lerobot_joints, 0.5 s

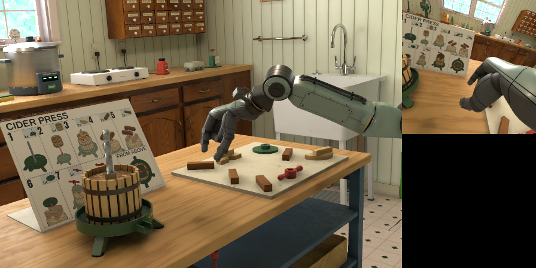R joints 29 0 114 -23 -68 56, 533 -307 153, 40 -8 -91, 18 -97 16, 27, tips 20 24 149, 20 87 150, 8 53 89, -13 49 80. Torso joints 703. Base. Camera 967 839 482, -33 -92 -23, -94 35 -5
{"j1.pos": 28.6, "j2.pos": -0.1, "j3.pos": 114.0, "j4.pos": -22.7, "j5.pos": -68.1, "j6.pos": 56.2, "grip.pos": 23, "thumb_x.pos": 19.7, "thumb_y.pos": 24.0, "thumb_z.pos": 148.6, "index_x.pos": 19.5, "index_y.pos": 87.1, "index_z.pos": 149.7, "middle_x.pos": 8.0, "middle_y.pos": 52.7, "middle_z.pos": 89.0, "ring_x.pos": -13.5, "ring_y.pos": 48.6, "ring_z.pos": 79.9, "t1.pos": 703.5, "forward.pos": 0.0, "left.pos": 0.0, "turn_left.pos": 0.0}

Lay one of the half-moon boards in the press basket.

{"j1.pos": 46.2, "j2.pos": -7.6, "j3.pos": 121.2, "j4.pos": -8.5, "j5.pos": -66.3, "j6.pos": 39.2, "grip.pos": 21, "thumb_x.pos": 19.8, "thumb_y.pos": 26.5, "thumb_z.pos": 148.5, "index_x.pos": 19.9, "index_y.pos": 86.6, "index_z.pos": 149.7, "middle_x.pos": 8.0, "middle_y.pos": 52.5, "middle_z.pos": 90.4, "ring_x.pos": -13.4, "ring_y.pos": 49.1, "ring_z.pos": 79.6, "t1.pos": 703.5, "forward.pos": 0.0, "left.pos": 0.0, "turn_left.pos": 0.0}
